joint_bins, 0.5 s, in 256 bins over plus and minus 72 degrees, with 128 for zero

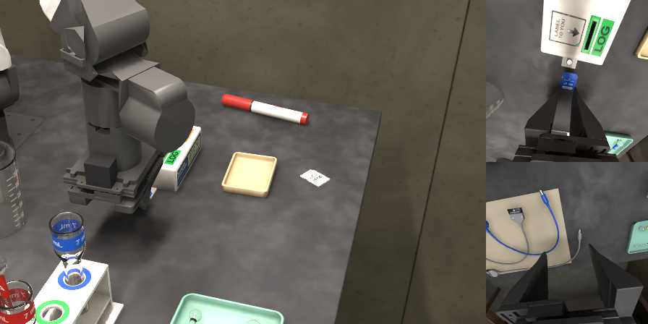R joints -1 26 71 84 87 -3, 399 -297 127, -1 5 -100, -4 100 5, 75. L joints 25 5 122 54 90 -65, 306 231 26, -1 0 -100, 100 1 -1, 23. Camera 604 -421 579, -20 79 -57, 97 26 2

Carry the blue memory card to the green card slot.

128 128 128 128 128 128 255 128 130 131 122 128 127 130
